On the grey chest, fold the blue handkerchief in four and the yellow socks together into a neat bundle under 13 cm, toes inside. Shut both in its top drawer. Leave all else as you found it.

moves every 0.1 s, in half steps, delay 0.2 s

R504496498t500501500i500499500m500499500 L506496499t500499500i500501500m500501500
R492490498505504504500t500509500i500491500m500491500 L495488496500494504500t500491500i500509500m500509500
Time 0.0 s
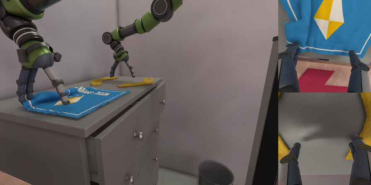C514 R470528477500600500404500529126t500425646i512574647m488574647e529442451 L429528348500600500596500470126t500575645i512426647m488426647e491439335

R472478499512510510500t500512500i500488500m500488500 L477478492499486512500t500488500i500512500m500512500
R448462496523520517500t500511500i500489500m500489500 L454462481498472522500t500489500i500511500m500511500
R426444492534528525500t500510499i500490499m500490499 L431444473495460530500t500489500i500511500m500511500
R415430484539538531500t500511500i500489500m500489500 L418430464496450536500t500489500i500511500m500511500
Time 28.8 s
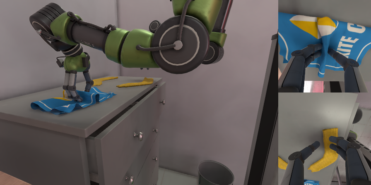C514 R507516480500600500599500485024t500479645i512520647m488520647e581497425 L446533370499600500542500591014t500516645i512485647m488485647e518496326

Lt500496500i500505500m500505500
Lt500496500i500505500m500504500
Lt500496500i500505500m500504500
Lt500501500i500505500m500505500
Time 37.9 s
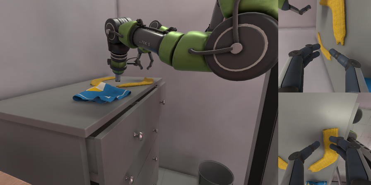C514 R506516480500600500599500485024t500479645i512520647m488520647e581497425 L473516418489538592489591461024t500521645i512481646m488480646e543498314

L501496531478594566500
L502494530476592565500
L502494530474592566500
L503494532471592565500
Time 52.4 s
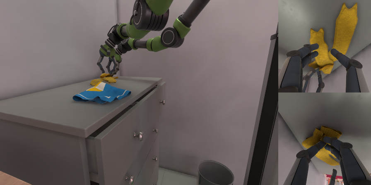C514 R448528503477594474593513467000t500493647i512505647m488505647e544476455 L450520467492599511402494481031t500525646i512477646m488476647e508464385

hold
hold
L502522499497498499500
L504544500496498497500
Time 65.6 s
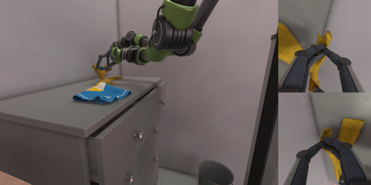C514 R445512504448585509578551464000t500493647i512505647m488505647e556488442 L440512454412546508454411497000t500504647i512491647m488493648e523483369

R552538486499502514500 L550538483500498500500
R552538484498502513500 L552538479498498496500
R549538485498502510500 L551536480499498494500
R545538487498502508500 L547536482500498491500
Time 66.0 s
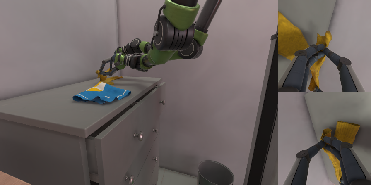C514 R451519503441580510573558464000t500493647i512505647m488505647e564492437 L446519452411544508456410497000t500504647i512491647m488493648e525483369

R541536487497502504500 L540534486499498489500
R537534489496502502500 L534534487500498487500
R531528490497502499500 L526528489500498487500
R522522491 L520520491500500487500
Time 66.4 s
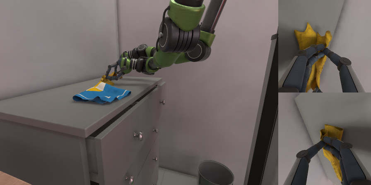C514 R458526501437577509569561462000t500493647i512505647m488505647e571495433 L454526450412548507452412497000t500504647i512491647m488493648e528485367

R514512493499502498500 L512512493
hold
hold
R501500497
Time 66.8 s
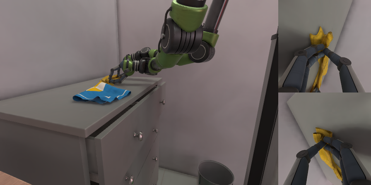C514 R463530500437577509569561460000t500493647i512505647m488505647e574496431 L458530449416554507446416497000t500504647i512491647m488493648e529486365

hold
hold
hold
hold
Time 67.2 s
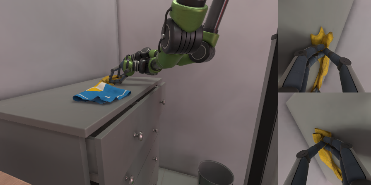C514 R463530500438578509569560460000t500493647i512505647m488505647e575496430 L458530449416554507445416497000t500504647i512491647m488493648e529486365

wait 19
R501496497
Rt500508495i500495497m500495497 L501496497t500497498i500501499m500504498
R503494496t500497498i500505499m500505499 L503494496499500498500t500507499i500496500m500496499
R503494496501500497500t500487499i500513500m500513500 L503492496t500515499i500490500m500489499
R503492496t500485499i500515500m500516500 L503490496501500497500t500517499i500490500m500487499
R503492496500500496500t500486500i500513500 L503490496501500497500i500492500
R503492496t500493500i500507500m500507500 L504492498500500496500i500495500
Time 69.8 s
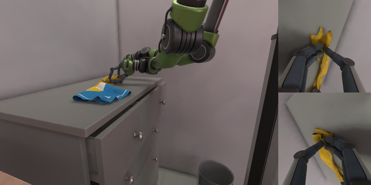C514 R463530500438578509570560460008t500487645i512512646m488512646e575496430 L458530449417555506445417498008t500512646i512486647m488488647e529486365

R504492498500500496500t500498500m500502500 L505492497499500494500t500502500
R509494495498498492500 L510492497500500487500i500499500
R515496494497496486500 L519492497499498476500
R526494493496494475500 L527490495497498461500
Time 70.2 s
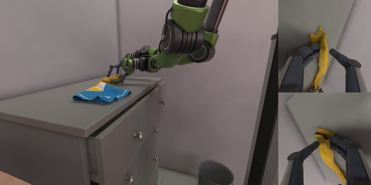C514 R464529500440580509571558460026t500478645i512521646m488521646e574496430 L458529449418558506442418498024t500521645i512480646m488480647e529487364

R533488494496490466500 L532482492498500449500
R534472500493482461500 L527466488503502446500
R531458506493474461500t500495500i500505500m500505500 L519450485512502446500t500504500i500496500m500496500
R522450511496464466500t500490500i500510500m500510500 L509446484531496452500t500513500i500487500m500487500
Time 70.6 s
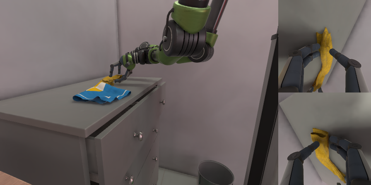C514 R468528499452588505580546462026t500478645i512521646m488521646e573495432 L463527448434575505425434498024t500521645i512480646m488480647e530488361

R512450514501456472500 L502454483551486455500t500513500i500486500m500487500
R502462517504446478500 L498470483573474459500t500510500
R494474519509440482500 L494484485589462462500i500495500m500495500
R487482518512436485500 L493492486596452463500
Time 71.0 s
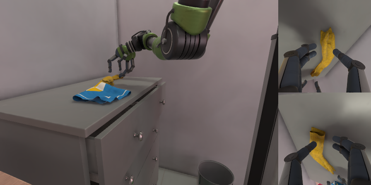C514 R472521501470595495594529480043t500469645i512530646m488529647e566492440 L465520446456588520410459484046t500532646i512469647m488469647e528490356

R484486517513434486500 L492496489598448464500
R484488517513434486500 L492498489598444462500
R487490518513434486500 L493500490595440461500
R487490518513434486500 L495500491592438460500
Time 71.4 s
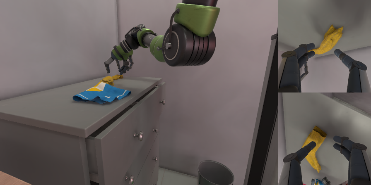C514 R470519505482598493597520517046t500468645i512531646m488531646e558486450 L464518445464575556415498448051t500535645i512466647m488466647e528494345

R487490518513434486500 L495500491591434459500
R486488516511436487500 L496500493588432458500
R485488515511438487500 L496500493586430457500
R488490511510448488500 L495500496583428456500
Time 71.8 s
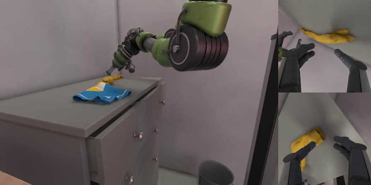C514 R468517508492600495584509554046t500468645i512531646m488531646e549477459 L463518445454548575443548434052t500535645i512466647m488466647e531497336

R491492509509458491500 L495502496581426453500
R496494505504474495500 L495502496579424452500
L496500497575422449500
L497498499572420448500
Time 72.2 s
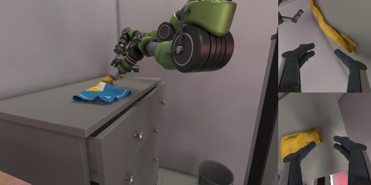C514 R466516511499600499565501576046t500468645i512531646m488531646e541467465 L461518445433527569486587452052t500535645i512466647m488466647e532497334

L497496499569420446500
L495496498568418444500
L495496498564418441500
L493496499560418439500
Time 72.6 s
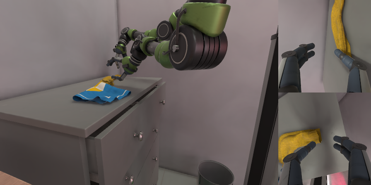C514 R466516511500600499562501578046t500468645i512531646m488531646e539466466 L460518444414527543527596495052t500535645i512466647m488466647e531496338

L493494499558418438500
L492494498554416435500
L490494498553416433500
L489492497549416431500
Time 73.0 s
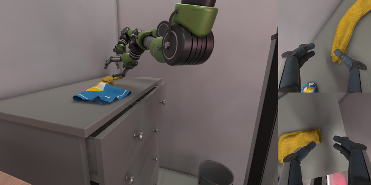C514 R465516511500600499562501578046t500468645i512531646m488531646e539466466 L459518444413548513548575546052t500535645i512466647m488466647e528494347

L489494497546416428500
L486492496542418426500
L486494494541418424500
L486494494538420423500
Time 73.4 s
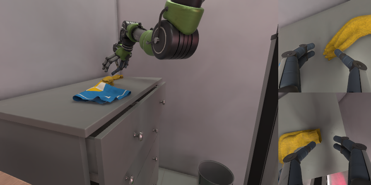C514 R466516511500600499562501578046t500468645i512531646m488531646e539466466 L457518443438578493538537585052t500535645i512466647m488466647e522490355

L487494493535424425500
L488494495529436435500
R503498496 L492496493522450448500
L495496496513470468500
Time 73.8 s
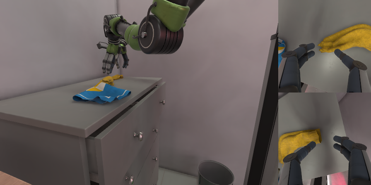C514 R465516511500600499562501578046t500468645i512531646m488531646e539466465 L456518443481598494504507600052t500535645i512466647m488466647e513486359

hold
L501498497
hold
hold
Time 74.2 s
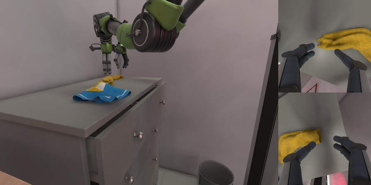C514 R466516511500600499562501578046t500468645i512531646m488531646e539466465 L455517443500600500487500599052t500535645i512466647m488466647e508485358

L502516495505494502500
L503536494508490502500
L506558490513484502500
L509566491514482504500
L509562491511484503500
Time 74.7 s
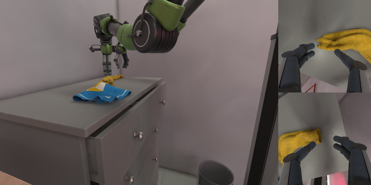C514 R466516511500600499562501578046t500468645i512531646m488531646e539466465 L455520443499600501484498599052t500535645i512466647m488466647e509486357

L506550494
L503536496
L501526497503498501500
L501514497
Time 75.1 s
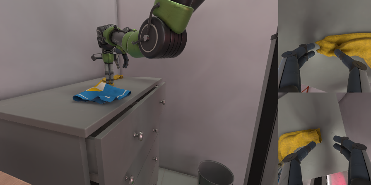C514 R466516511500600499562501578046t500468645i512531646m488531646e539466465 L456530442497600507476492597052t500535645i512466647m488466647e514489352

hold
hold
hold
L501510497
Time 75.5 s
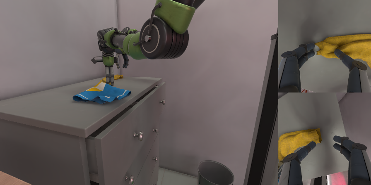C514 R466516511500600499562501578046t500468645i512531646m488531646e539466466 L457533442497600508475491596052t500535645i512466646m488466646e514490351

Lt500496500i500504500m500504500
Lt500495500
L501510497t500495500
Lt500495500i500504501m500504501
Lt500495500i500504501
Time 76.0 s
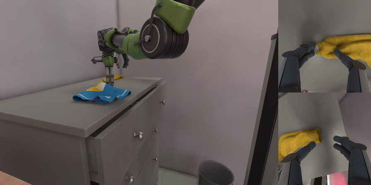C514 R466516511500600499562501578046t500468645i512531646m488531646e539466466 L457533442497600508475492596047t500532646i512469646m488467646e514489351

Lt500495500i500504501
Lt500495500i500505500m500500501
Lt500495500i500505500
Lt500495500i500505500
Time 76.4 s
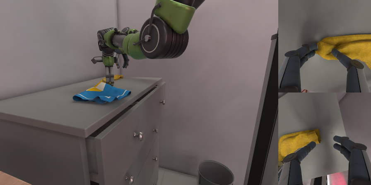C514 R466516511500600499562501578046t500468645i512531646m488531646e539466466 L457533442497600508475492596040t500527646i512473647m488467646e514489351

Lt500495500i500505500
Lt500495500i500505500m500500501
Lt500495500i500505500
Lt500495500i500505500
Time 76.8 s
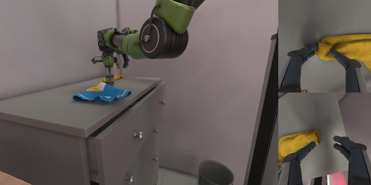C514 R466516511500600499562501578046t500468645i512531646m488531646e539466466 L457533442497600508475492596032t500521646i512479647m488466646e514489351

Lt500495500i500505500
Lt500495500i500505500
Lt500495500i500505500
Lt500495500i500505500
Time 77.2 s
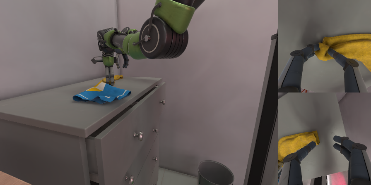C514 R466516511500600499562501578046t500468645i512531646m488531646e539466466 L456533442497600508475491596024t500516646i512484647m488465646e514489351

Lt500495500i500505500
Lt500494500i500505500
Lt500494500i500506500
Lt500494500i500506500
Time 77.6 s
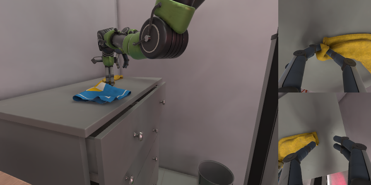C514 R466516511500600499562501578046t500468645i512531646m488531646e539466466 L456533442497600508475491596017t500511646i512489647m488465646e514489351

Lt500499499i500507499
L502512495i500508499
Lt500497499i500504498m500501500
Lt500493498i500505497m500502500
Lt500490496i500507496m500505499
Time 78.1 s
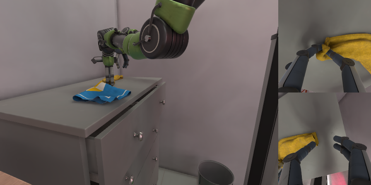C514 R466516511500600499562501578046t500468645i512531646m488531646e539466466 L456533442497600508475491596013t500509646i512493648m488466646e514489351

Lt500488495i500509495m500507499
Li500510496
Lm500504500
hold
hold
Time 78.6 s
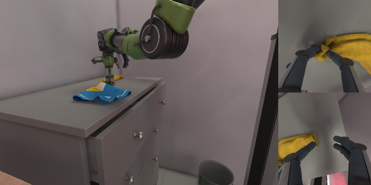C514 R466516511500600499562501578046t500468645i512531646m488531646e539466466 L456533442497600509475490596008t500506645i512491647m488471645e514490351

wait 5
L501498497494500497500
L500486500489500497500
L497468511483504498500
L495450521481508499500
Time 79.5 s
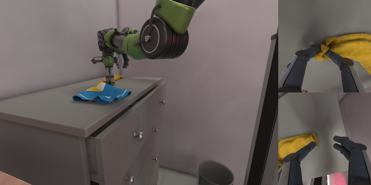C514 R466516511500600499562501578046t500468645i512531646m488531646e539466466 L456533442497600508475492596007t500505645i512491648m488472645e514490351

L490440537480514504500
L488442549479518507500
L484454565478524509500m500501500
L483470575477528512500
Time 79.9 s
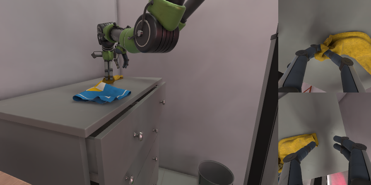C514 R465516511500600499562501578046t500468645i512531646m488531646e539466465 L455525446497600497480502598007t500505645i512491648m488472645e510485359

L480492578477528512500
L481510576476528510500
L484524563480522509500
L489532551484518508500i500512495
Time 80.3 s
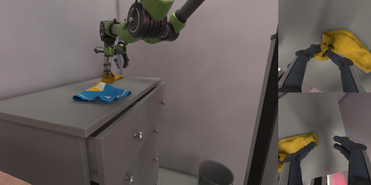C514 R466516511500600499562501578046t500468645i512531646m488531646e539466465 L452522459489598484494516599006t500505645i512491648m488472645e504473374

L493532533488512507500
L497524520493508504500
L499512507496504502500
hold
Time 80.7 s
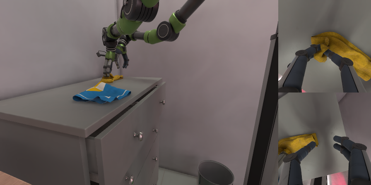C514 R466516511500600499562501578046t500468645i512531646m488531646e539466465 L449527468483595475503526597006t500505645i512491648m488473645e500456388

hold
hold
hold
hold
hold
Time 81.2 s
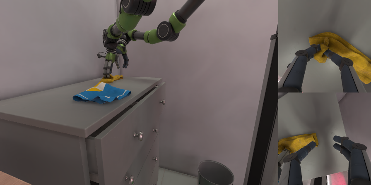C514 R466516511500600499562501578046t500468645i512531646m488531646e539466465 L449528469483595474504527596006t500505645i512491648m488473645e498450392

L502498492
L504496491
hold
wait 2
L502498495
